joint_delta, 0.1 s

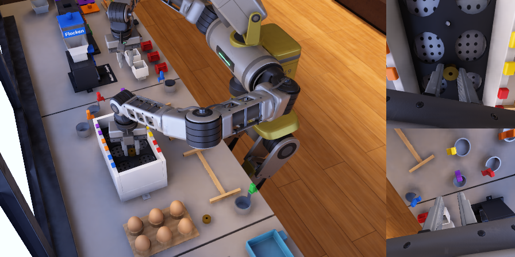R joints 122 61 -108 118 -74 95 -30, 370 -261 222, -1 -6 -100, 100 -9 0, 26. L joints 103 19 -110 89 -77 75 -40, 464 52 113, 0 -1 -100, -96 27 0, 25. Torso joints 361. Base. Camera 629 900 1070, -29 -64 -71, -91 41 0

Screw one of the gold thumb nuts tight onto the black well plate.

L491504513501489508234475 B500500500
